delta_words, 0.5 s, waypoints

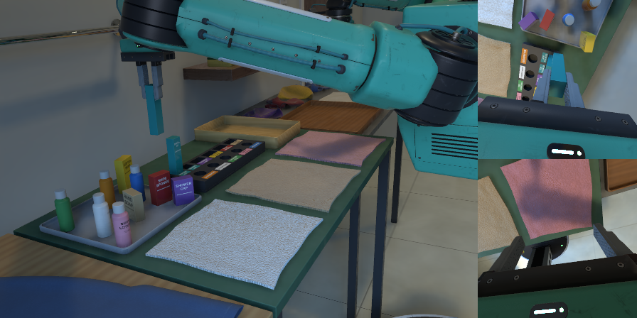R 269 185 1269, 0 100 0, 57 0 82, 110. L -207 183 1001, -1 100 -1, -92 0 39, 21. Base. Camera 1173, -2 33 94, 100 6 0

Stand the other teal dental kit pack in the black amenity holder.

R right 0 tipaway 0 L right 48 down 24 away 71 cw 6 close 4 B500500500
